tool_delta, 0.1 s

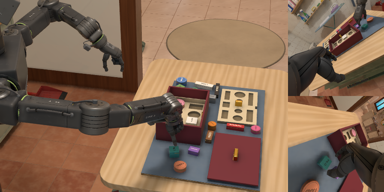R 94 1100 1400, 21 96 -20, -3 21 98, 30, tips 13 10 105, 13 69 105, 5 36 62, -9 34 56, -18 33 50. L -138 968 1700, 1 100 0, -100 1 8, 32, tips 13 -8 104, 12 -70 106, 5 -37 62, -9 -34 55, -18 -33 50. Base. Camera 1180, -1 54 84, 100 2 0

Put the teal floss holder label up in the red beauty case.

R502503516500499500501t500500500m500500500r500500500l500500500 L500500500499500500499t500501500i500500500m500500500r500500499l500500500 B500500500
